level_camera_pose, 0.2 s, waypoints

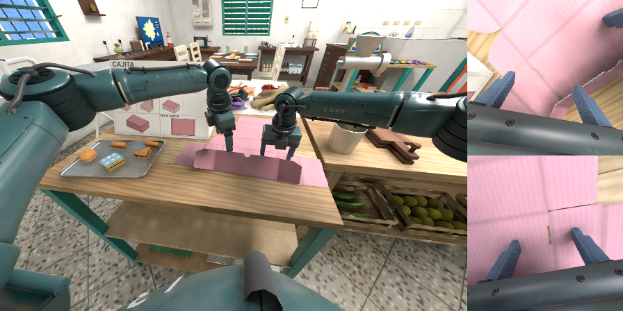R 148 357 421, 1 99 10, 99 0 -14, 80. L -33 299 450, 5 99 17, 39 13 -91, 90. Base. Camera 1192, 0 64 77, 100 0 0
R537589355501599510599500486080 L492575362505599517539513409090 B500500500

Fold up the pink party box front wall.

R537595355501600509599500488080 L490576367506599509562503422090
